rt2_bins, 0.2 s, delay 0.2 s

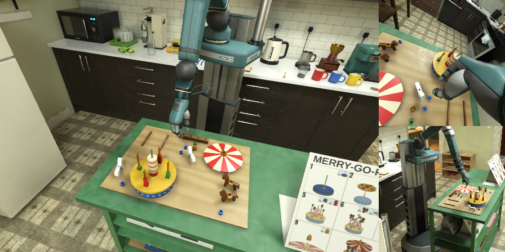R 528 159 1058, -22 15 -96, 97 -1 -23, 12, tips 15 28 124, 16 66 125, 7 43 73. Base. Camera 1016 508 1543, -67 -44 -60, -58 81 5

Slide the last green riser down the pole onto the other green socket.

0 97 124 111 126 135 133 224 128 128 128 128 128 128 128 128 128 128 128 128
